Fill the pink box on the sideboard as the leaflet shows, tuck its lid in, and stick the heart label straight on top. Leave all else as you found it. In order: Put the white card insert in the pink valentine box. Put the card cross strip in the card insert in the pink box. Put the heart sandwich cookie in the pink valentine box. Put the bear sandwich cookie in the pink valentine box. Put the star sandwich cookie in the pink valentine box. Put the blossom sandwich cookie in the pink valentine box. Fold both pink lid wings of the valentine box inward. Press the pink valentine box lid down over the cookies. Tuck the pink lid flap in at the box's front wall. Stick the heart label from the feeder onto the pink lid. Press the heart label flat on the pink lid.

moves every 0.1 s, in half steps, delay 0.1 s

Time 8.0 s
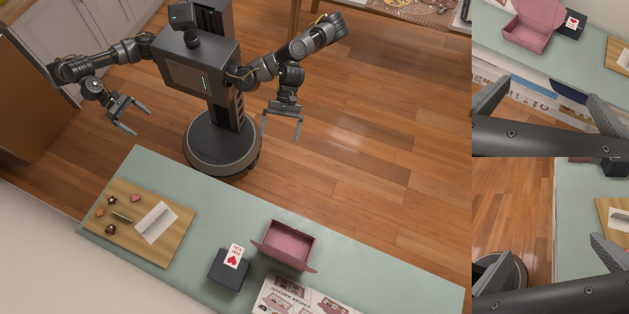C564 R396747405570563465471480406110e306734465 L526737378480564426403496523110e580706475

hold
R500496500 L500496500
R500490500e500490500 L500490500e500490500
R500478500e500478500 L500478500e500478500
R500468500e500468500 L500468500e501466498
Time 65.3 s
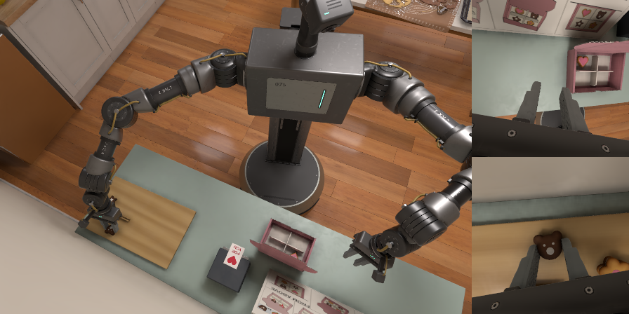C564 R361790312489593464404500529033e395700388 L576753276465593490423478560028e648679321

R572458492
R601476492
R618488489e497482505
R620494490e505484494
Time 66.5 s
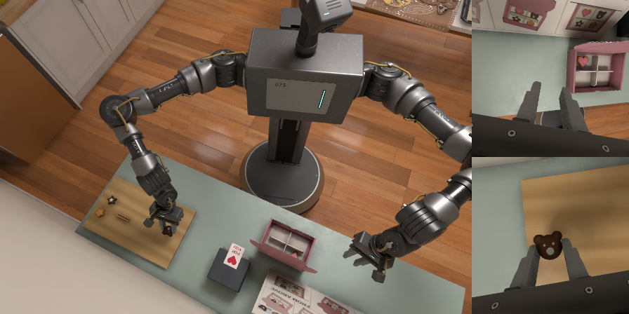C564 R427780308486591461406500533033e401690377 L576753276465593490423478560028e648680321

R615480499495508502500
R615482499495508502500
R615480499495508502500
R615480499495508502500e594474414
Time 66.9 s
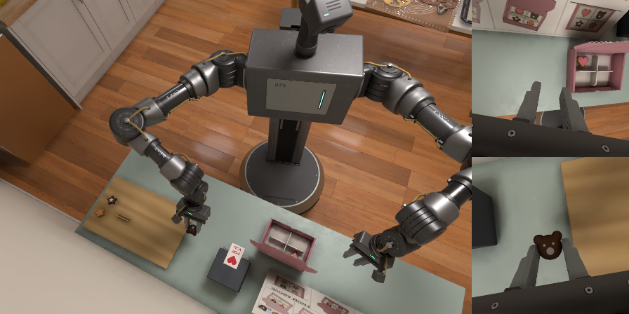C564 R451777307483589459408500538033e414687361 L576752276465593490423478560028e648679321

R618478498495508502500e614458413
R618478498494508504500e632446417
R616480497495508502500e646440430
R616480497495506502500e646448445
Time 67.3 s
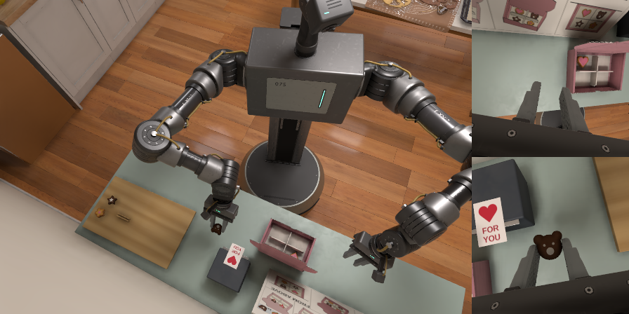C564 R475772307479587456410500543033e440677344 L576753276465593490423478560028e648679321

R617482496e645452460
R616488493e635468471
R616496489e623488479
R615506481
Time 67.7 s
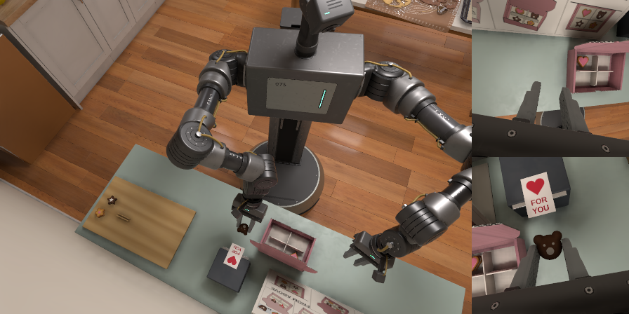C564 R499770305478587455410500544033e468671337 L576752276465593490423478560028e648679321

R609522472
R599536463
R570546460
R540544462
